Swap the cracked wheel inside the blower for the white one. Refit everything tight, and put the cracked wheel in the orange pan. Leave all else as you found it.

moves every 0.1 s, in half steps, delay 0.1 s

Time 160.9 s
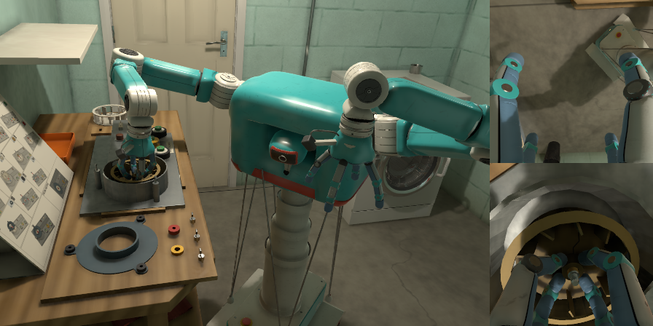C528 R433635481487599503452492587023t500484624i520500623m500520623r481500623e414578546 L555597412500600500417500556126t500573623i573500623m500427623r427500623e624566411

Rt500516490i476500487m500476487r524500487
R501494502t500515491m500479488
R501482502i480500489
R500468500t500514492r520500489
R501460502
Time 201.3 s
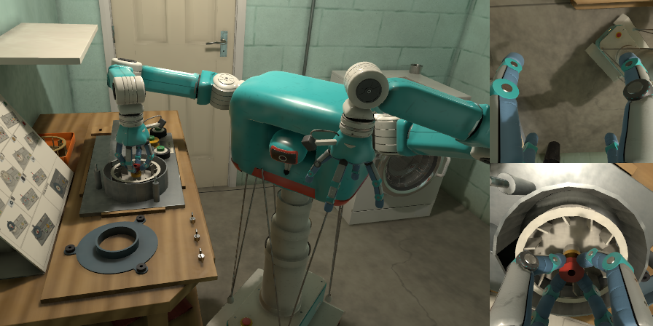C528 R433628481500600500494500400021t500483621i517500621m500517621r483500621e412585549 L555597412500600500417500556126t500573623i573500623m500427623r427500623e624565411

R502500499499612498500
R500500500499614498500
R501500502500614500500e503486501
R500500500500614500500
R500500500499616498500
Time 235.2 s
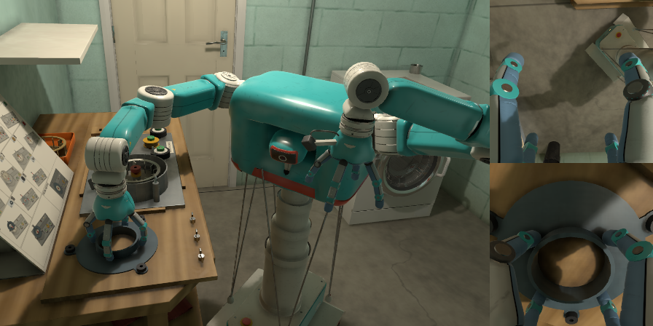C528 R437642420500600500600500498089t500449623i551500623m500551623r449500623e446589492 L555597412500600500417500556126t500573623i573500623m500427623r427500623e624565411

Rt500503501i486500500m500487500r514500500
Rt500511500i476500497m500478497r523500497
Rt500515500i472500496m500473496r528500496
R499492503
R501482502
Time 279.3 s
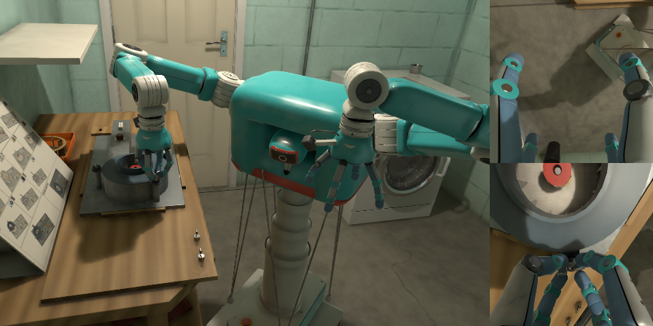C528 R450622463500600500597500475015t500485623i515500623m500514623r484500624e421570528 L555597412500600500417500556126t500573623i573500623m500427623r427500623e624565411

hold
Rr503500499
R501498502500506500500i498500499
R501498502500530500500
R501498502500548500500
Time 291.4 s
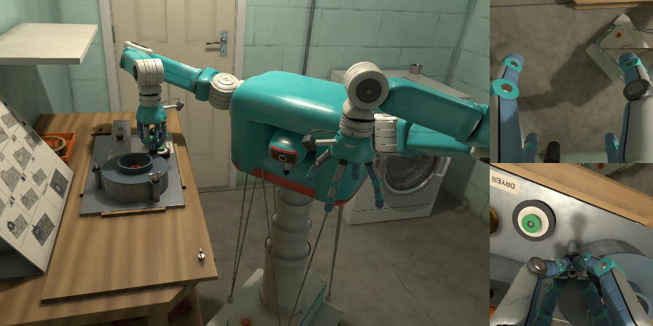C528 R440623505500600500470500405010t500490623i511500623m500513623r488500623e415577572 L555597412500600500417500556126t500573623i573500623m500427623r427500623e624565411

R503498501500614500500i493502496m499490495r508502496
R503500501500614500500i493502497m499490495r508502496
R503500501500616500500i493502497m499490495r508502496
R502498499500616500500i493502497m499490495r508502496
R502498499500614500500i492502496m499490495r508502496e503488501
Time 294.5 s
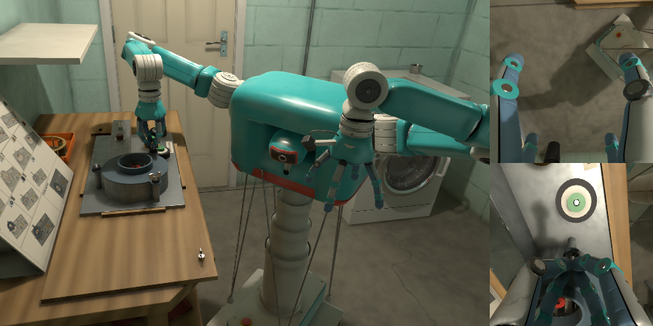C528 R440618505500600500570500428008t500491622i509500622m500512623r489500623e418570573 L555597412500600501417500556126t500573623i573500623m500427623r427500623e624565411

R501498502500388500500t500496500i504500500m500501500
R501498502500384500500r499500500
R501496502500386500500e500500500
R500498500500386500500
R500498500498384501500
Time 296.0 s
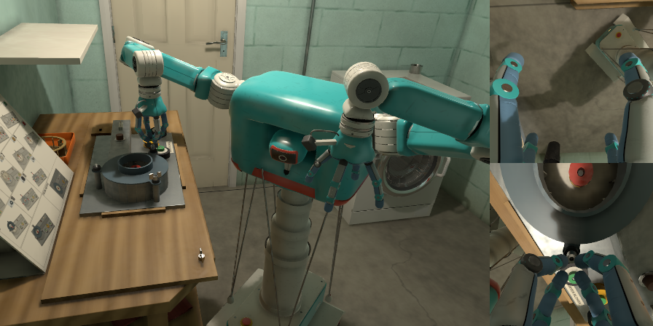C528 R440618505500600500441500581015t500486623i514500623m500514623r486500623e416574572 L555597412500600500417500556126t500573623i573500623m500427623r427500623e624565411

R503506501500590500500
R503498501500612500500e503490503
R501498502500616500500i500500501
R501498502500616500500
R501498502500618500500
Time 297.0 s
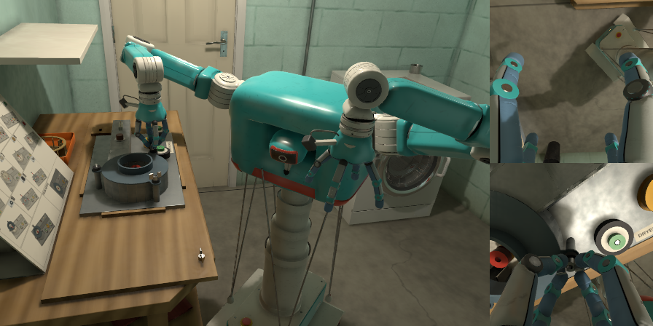C528 R440621505500600500594500534015t500485623i515500624m500514623r485500623e416573573 L555597412500600500417500556126t500573623i573500623m500427623r427500623e624565411

R501496502500616500500
R501494502500616500500
R501490502500608500500i499500499
R501478502500568500500
R501468502500518500500r502500499
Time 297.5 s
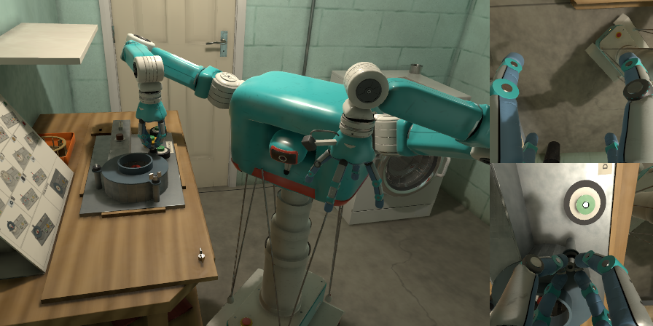C528 R440621505500600500576500435015t500486623i515500624m500514623r484500624e417572573 L555597412500600500417500556126t500573623i573500623m500427623r427500623e624565411

R501476502500456500500e504490499
R500490500500406500500i501500500
R500496500500384500500
R503498501500380500500
R503498501500380500500
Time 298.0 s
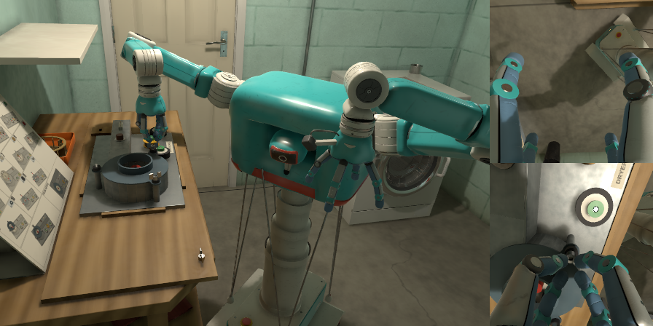C528 R440617505500600501594500466015t500486624i514500623m500514623r486500623e417571573 L555597412500600500417500556126t500573623i573500623m500427623r427500623e624565411

R501498502500380500500
R500498500500380500500e498502501
R500498500498380501500
R503498501498382501500
R501498502500382500500
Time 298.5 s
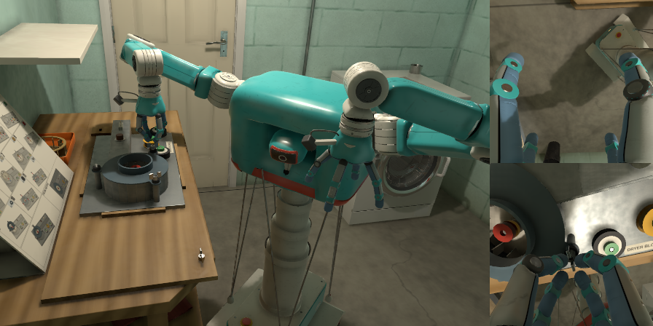C528 R440617505500600501571499570015t500486624i515500623m500514623r486500623e417572572 L555597412500600500417500556126t500573623i573500623m500427623r427500623e624565411

R501496502500380500500
R501498502500380500500e500502500
R501498502500380500500
R501496502500380500500
R500498500498380501500
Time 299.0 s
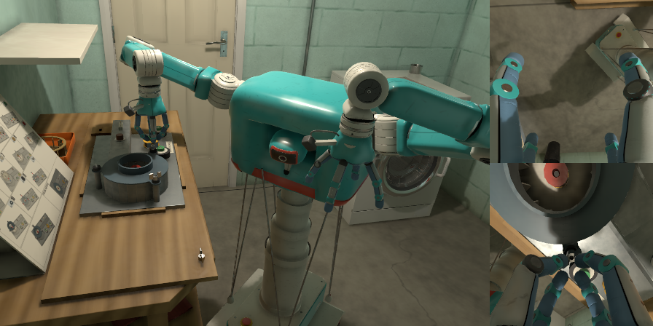C528 R440617505500600501458499591015t500486624i515500623m500514623r486500623e416573572 L555598412500600500417500556126t500573623i573500623m500427623r427500623e624565411

R502498499498380501500
R503498501500380500500e499502498
R501498502500378500500
R501496502500380500500
R501498502500380500500
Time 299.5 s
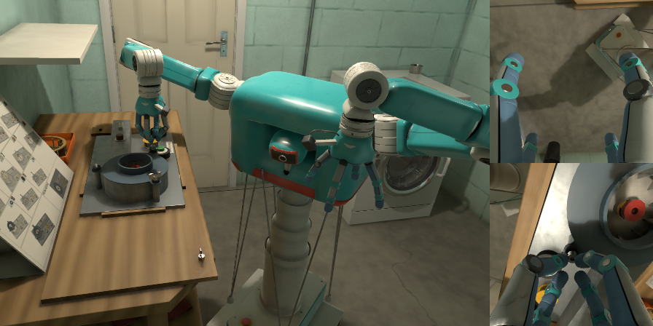C528 R440617505500600500400500502015t500486624i515500623m500514623r486500623e416575572 L555598412500600500417500556126t500573623i573500623m500427623r427500623e624565411

R501498502500380500500
R500500500500388500500e497504499
R501516502500430500500
R503530501500474500500
R501522502
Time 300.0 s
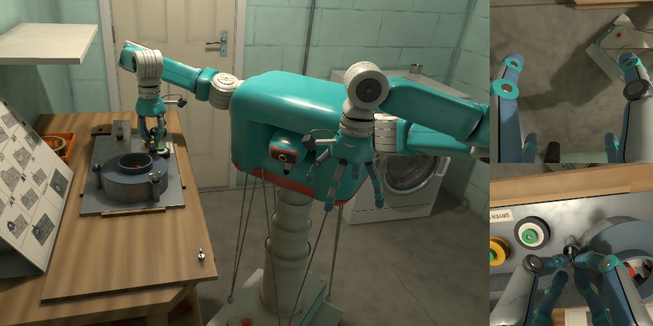C528 R440618505500600501442501419015t500486624i515500623m500514623r486500623e415577571 L555597412500600500417500556126t500573623i573500623m500427623r427500623e624565411

hold
R503498501
R503498501
hold
hold
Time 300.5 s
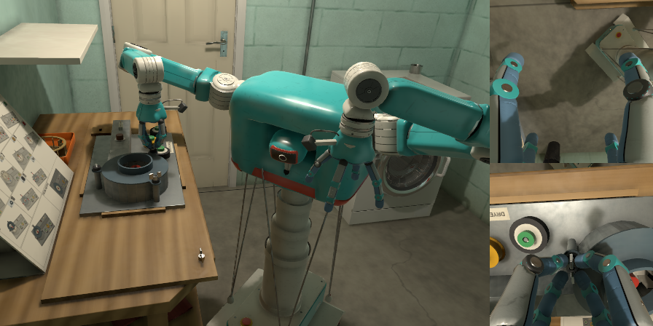C528 R440622505500600501443501418015t500486624i515500623m500514623r486500623e415578571 L555597412500600500417500556126t500573623i573500623m500427623r427500623e624565411

hold
R500498500
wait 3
R501496502498550501500
R501496502500600500500
R501496502500618500500
R501498502500618500500
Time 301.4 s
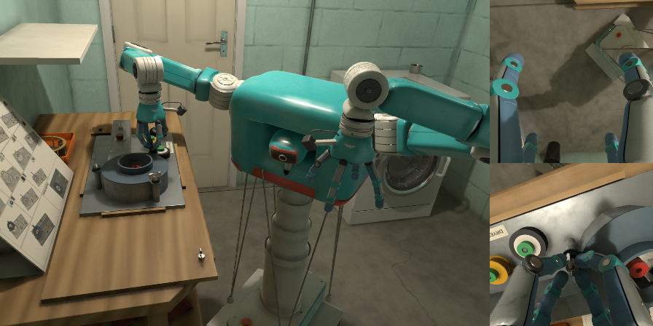C528 R440621505500600500418500443016t500485624i515500623m500515623r486500623e415578571 L555597412500600500417500556126t500573623i573500623m500427623r427500623e624565411

R501498502500620500500t500500499
R501498502500620500500e504488505
R501498502500620500500
R503496501500620500500
R503496501500620500500
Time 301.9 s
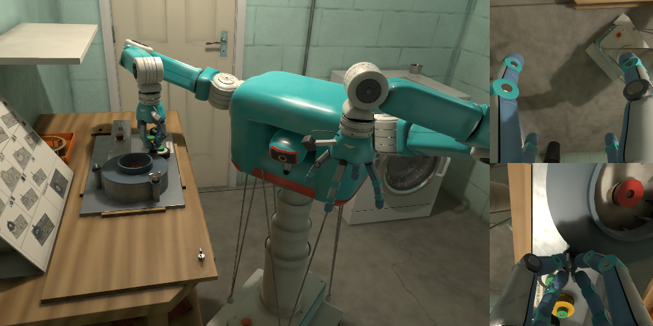C528 R440622505500600500413500549017t500485623i515500623m500515623r486500623e416576572 L555598412500600501417500556126t500573623i573500623m500427623r427500623e624565411

R501498504500620500500t500501500
R501498504500620500500
R503498501500618500500
R503498501500620500500e503490501
R501496502500620500500t500502499
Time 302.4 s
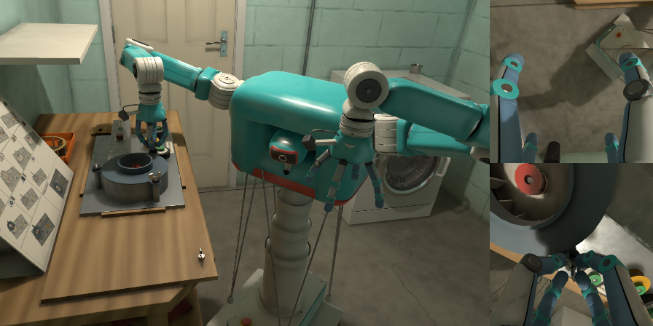C528 R440622505500600500506500600017t500485623i515500623m500515623r486500623e416575572 L555597412500600500417500556126t500573623i573500623m500427623r427500623e624565411

R501496502500620500500
R501498502500622500500
R501498502500622500500
R501498502500620500500
R501498502500620500500e503490503
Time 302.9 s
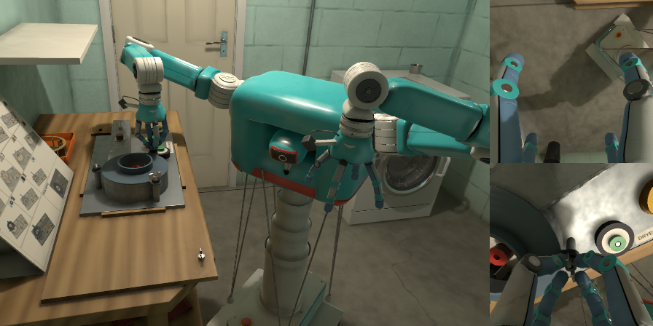C528 R440622505500600501592500538016t500485623i515500623m500515623r486500623e416574572 L555598412500600500417500556126t500573623i573500623m500427623r427500623e624565411

R501496502500620500500
R501494502500620500500
R501490502500612500500t500502500
R503478501500570500500
R503468501500516500500m500499500
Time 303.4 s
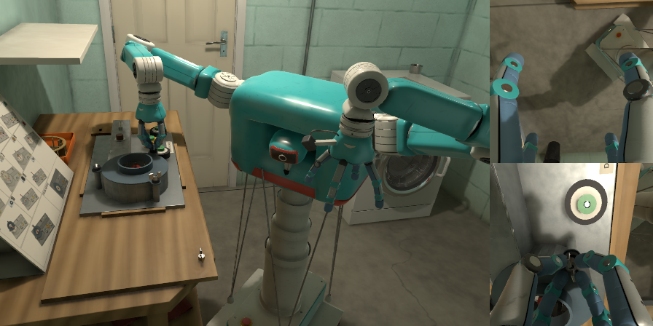C528 R440621505500600500576500435016t500485623i515500623m500515623r486500623e417572573 L555597412500600500417500556126t500573623i573500623m500427623r427500623e624565411

R503474501500454500500
R500490500500406500500t500499500
R501498502500386500500
R501498502500380500500e500502500
R501498502500380500500
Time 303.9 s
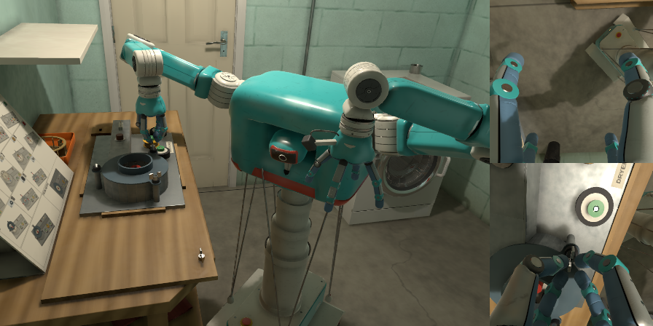C528 R440617505500600501597500476015t500486623i515500623m500514623r486500623e417572572 L555597412500600500417500556126t500573623i573500623m500427623r427500623e624565411

R500496500498380501500
R500498500498380501500
R501498502500380500500
R503498501501380502500e499500498
R503498501500380500500
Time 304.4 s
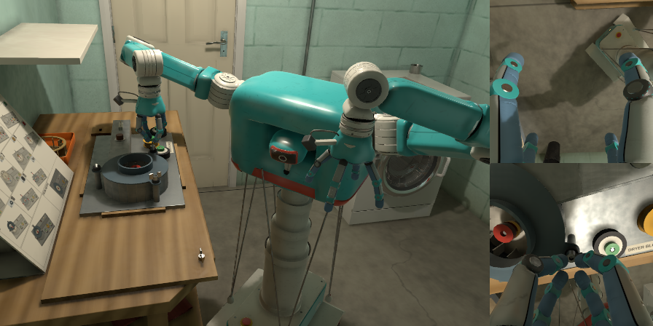C528 R440617505500600500563500577015t500486623i515500623m500514623r486500623e416573572 L555597412500600500417500556126t500573623i573500623m500427623r427500623e624565411

R501498502500380500500
R501498502500382500500
R501498502500380500500
R501496502500380500500
R500496500498380501500e500502500
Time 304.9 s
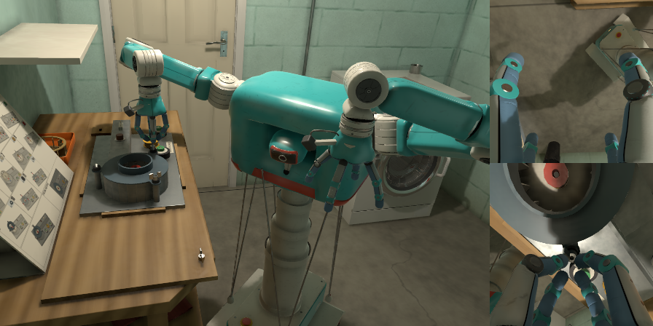C528 R440617505500600501458499591015t500486623i515500623m500514623r486500623e416575571 L555597412500600500417500556126t500573623i573500623m500427623r427500623e624565411

R500498500498380501500
R503498501500380500500
R503498501502382499500
R501498502500380500500
R501498502500378500500e499502503
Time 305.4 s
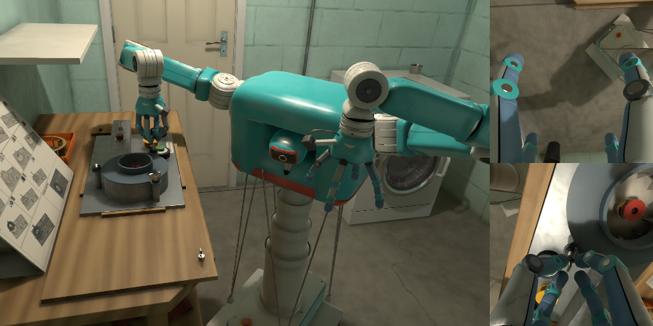C528 R440617505500600500401500513015t500486623i515500623m500514623r486500623e415577571 L555597412500600500417500556126t500573623i573500623m500427623r427500623e624565411

R501498502500380500500
R501500502500388500500
R501516502500430500500
R501528502500474500500
R503522501
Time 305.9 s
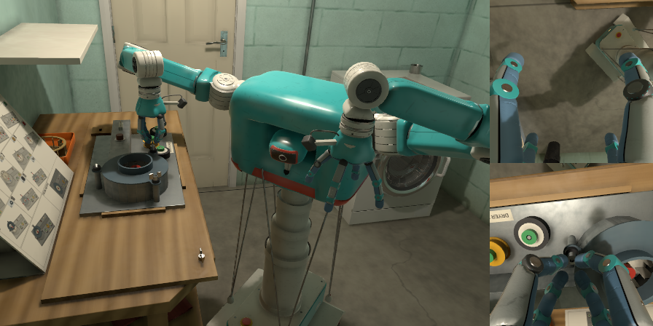C528 R440619505500600501442500419015t500486623i515500623m500514623r486500623e415579571 L555597412500600500417500556126t500573623i573500623m500427623r427500623e624565411

hold
hold
hold
R500496500500550500500
R500496500500600500500
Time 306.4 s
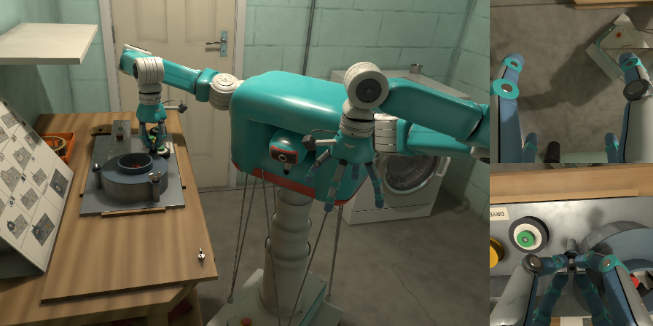C528 R440622505500600501440500420015t500486623i515500623m500514623r486500623e414580571 L555597412500600500417500556126t500573623i573500623m500427623r427500623e624565411

R501496502500618500500r500500501
R501498502500620500500r501500500e504488505
R503498501500622500500
R503496501500620500500
R501498502500620500500i499500500
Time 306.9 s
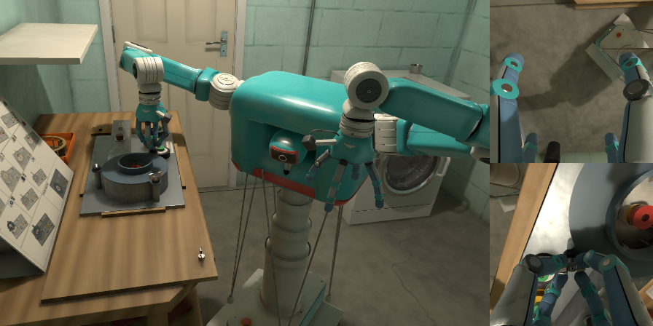C528 R440622505500600501400500507015t500486623i515500623m500514623r485500624e415578571 L555597412500600500417500556126t500573623i573500623m500427623r427500623e624565411

R501498502500620500500
R501498502500618500500
R501498502500620500500i499500500
R501498502500620500500e504488505
R503498501500620500500r501500499
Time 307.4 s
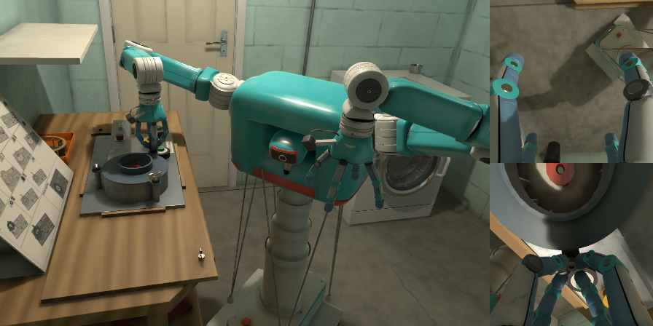C528 R440622505500600501473500596015t500486623i515500623m500514623r485500624e415577572 L555597412500600500417500556126t500573623i573500623m500427623r427500623e624565411

R503498501500620500500i499500500
R501498502500618500500
R501498502500620500500i498500500
R501498502500622500500
R501498502500620500500
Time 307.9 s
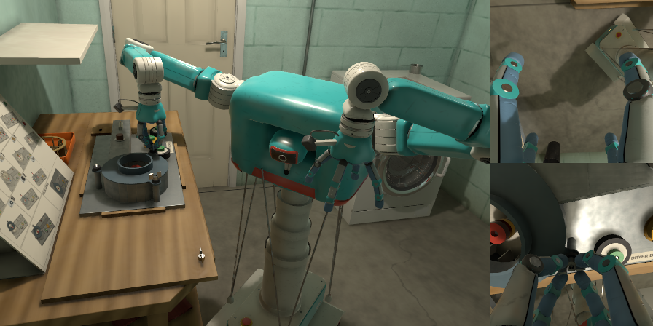C528 R440622505500600500567500574015t500486623i515500624m500514623r485500623e416575572 L555597412500600500417500556126t500573623i573500623m500427623r427500623e624565411

R503498501500620500500e503492501
R503498501500620500500i499500499
R501496502500620500500
R501494502500620500500
R501490502500612500500
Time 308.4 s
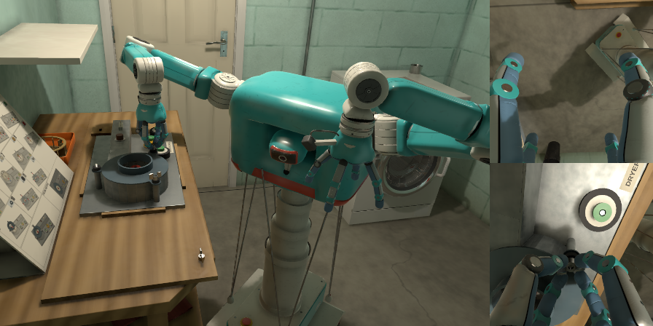C528 R440622505500600500592500462015t500486623i514500623m500514623r485500623e416573572 L555597412500600500417500556126t500573623i573500623m500427623r427500623e624565411

R501478502500570500500
R501468502500518500500
R503476501500454500500e503490501
R502490499500406500500i501500500
R500496500500384500500
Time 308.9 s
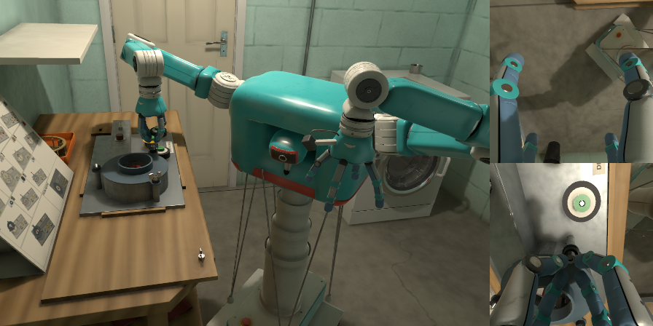C528 R440617505500600500579501438015t500486623i514500623m500514623r486500623e417572572 L555597412500600500417500556126t500573623i573500623m500427623r427500623e624565411

R501498502500380500500
R501498502500380500500
R501498502500380500500r500500501
R500498500500382500500
R500498500500380500500e500498500
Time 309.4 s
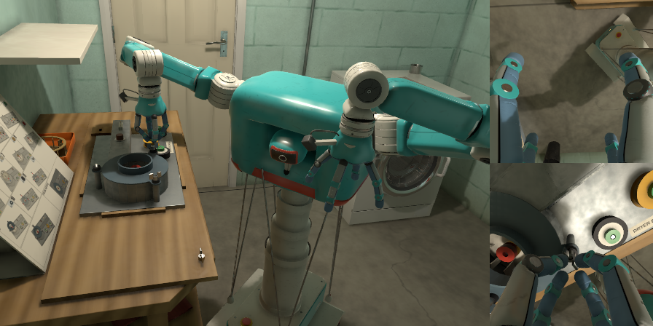C528 R440617505500600501585500552015t500486623i515500623m500514623r486500623e416573572 L555597412500600500417500556126t500573623i573500623m500427623r427500623e624565411

R503498501498380501500
R503496501498380501500
R501498502500380500500
R500498500500382500500
R501498502500380500500
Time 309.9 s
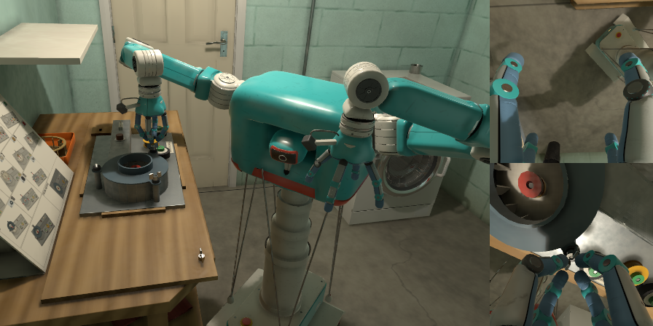C528 R440617505500600501491499600015t500486623i515500623m500514623r486500624e416574571 L555597412500600500417500556126t500573623i573500623m500427623r427500623e624565411

R501496502500378500500
R501496502500380500500
R501498502498380501500e501502502
R501498502498380501500
R503498501500380500500
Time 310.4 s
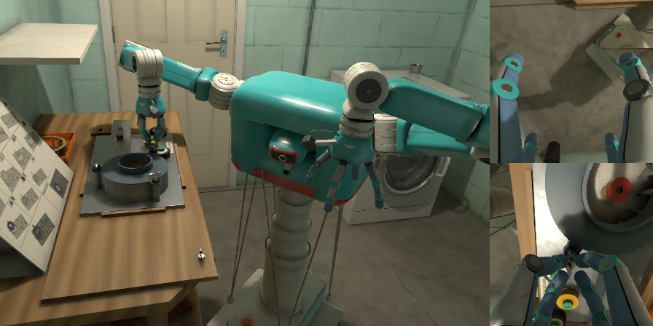C528 R440617505500600500406500535015t500486623i515500623m500514623r486500624e415577571 L555598412500600501417500556126t500573623i573500623m500427623r427500623e624565411

R502498499500380500500
R500498500500380500500
R501498502500380500500e499504498
R501500502500388500500
R501514502500430500500
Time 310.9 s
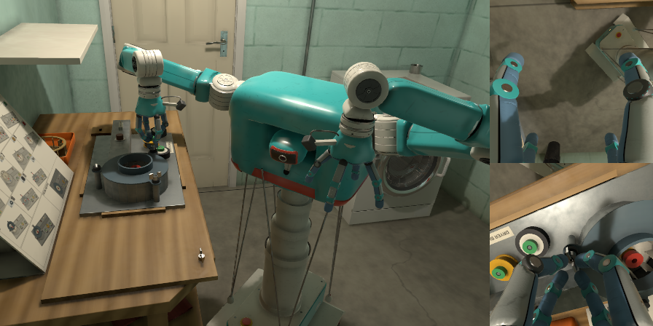C528 R440617505500600500428500431015t500486623i515500623m500514623r486500624e414579570 L555598412500600500417500556126t500573623i573500623m500427623r427500623e624565411

R501530502
R501522502500496500500
R501506502
hold
hold
R501496502500550500500
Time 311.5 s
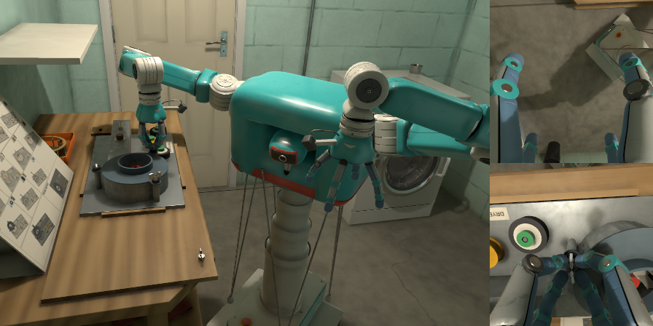C528 R440622505500600501443501417015t500486623i515500623m500514623r486500624e414581571 L555597412500600500417500556126t500573623i573500623m500427623r427500623e624565411

R503496501500600500500
R503498501500618500500
R501498502500620500500
R501498502500620500500e503488503
R501498502500620500500
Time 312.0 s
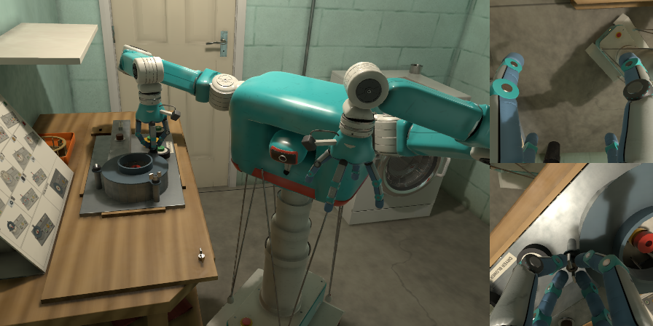C528 R440622505500600500401500484016t500486623i515500623m500515624r486500624e414580571 L555597412500600500417500556126t500573623i573500623m500427623r427500623e624565411

R501498502500620500500
R501498502500620500500
R501496502500620500500m500500499
R501498504500620500500
R501498504500620500500e505488503
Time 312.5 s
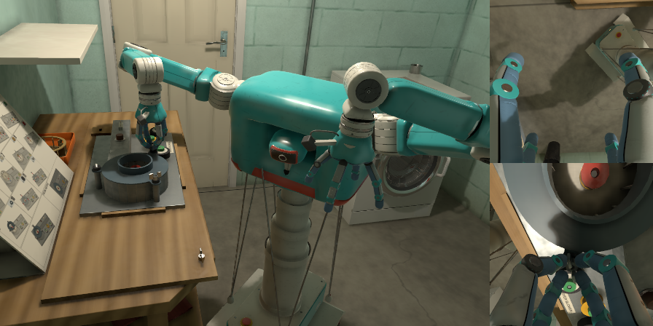C528 R440622505500600500433500575016t500485623i515500623m500515623r486500624e415578571 L555598412500600501417500556126t500573623i573500623m500427623r427500623e624565411

R503496501500620500500
R503496501500622500500
R501498502500620500500m500499500
R501498502500620500500
R501498502500620500500
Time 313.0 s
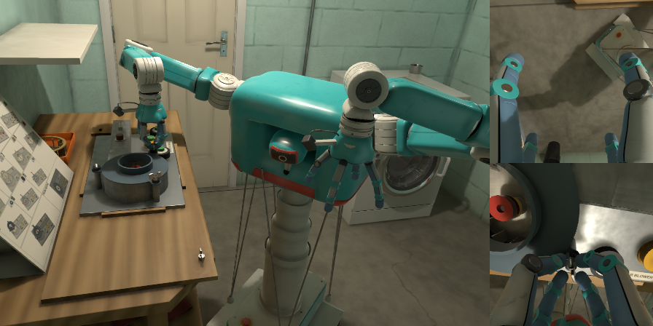C528 R440622505500600500549500587017t500485623i515500623m500515623r486500624e416576572 L555597412500600500417500556126t500573623i573500623m500427623r427500623e624565411

R501498502500620500500
R501498502500620500500m500499500e503492501
R501498502500620500500
R501496502500620500500
R501494502500620500500t500501499
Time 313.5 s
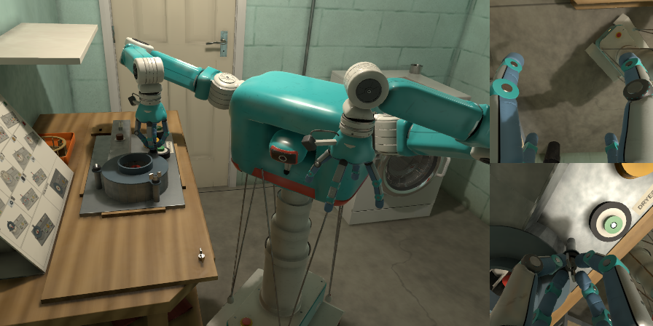C528 R440622505500600500600501494017t500485623i515500623m500515623r486500624e416574572 L555597412500600500417500556126t500573623i573500623m500427623r427500623e624565411

R501490502500612500500
R503478501500570500500m500498499
R503468501500518500500t500502499
R501476502500454500500e503490501
R500490500500406500500t500500501m500501500
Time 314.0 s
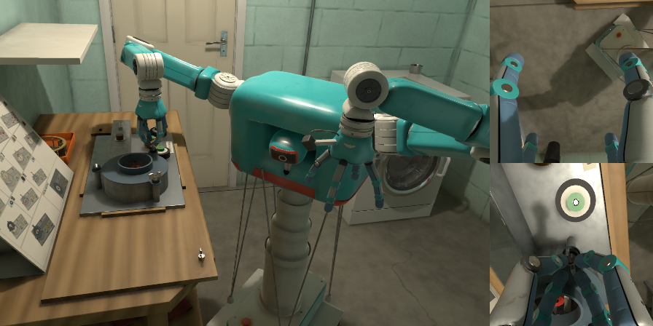C528 R440618505500600501570501428015t500486623i515500623m500514623r486500624e416573572 L555597412500600500417500556126t500573623i573500623m500427623r427500623e624565411

R500496500500384500500
R501498502500382500500
R501498502500380500500
R503498501500380500500
R502498499500380500500e499502498
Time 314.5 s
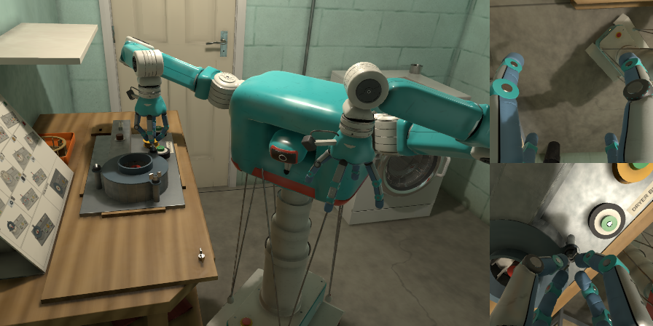C528 R440617505500600501598500521016t500485624i515500623m500515623r486500624e416574572 L555597412500600500417500556126t500573623i573500623m500427623r427500623e624565411

R501498502500380500500
R501496502500380500500
R501498502500380500500
R501498502500380500500
R501498502500380500500
